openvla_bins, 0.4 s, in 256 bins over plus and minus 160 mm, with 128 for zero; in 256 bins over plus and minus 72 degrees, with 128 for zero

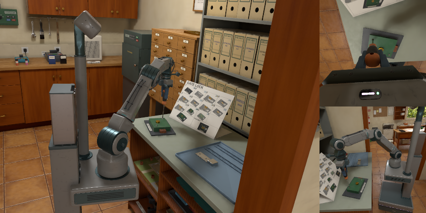R 31 -70 1769, -7 93 35, 50 34 -80, 32. Base. Camera 750, 7 -94 -35

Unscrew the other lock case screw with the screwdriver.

128 128 129 134 43 97 51 128 128 128
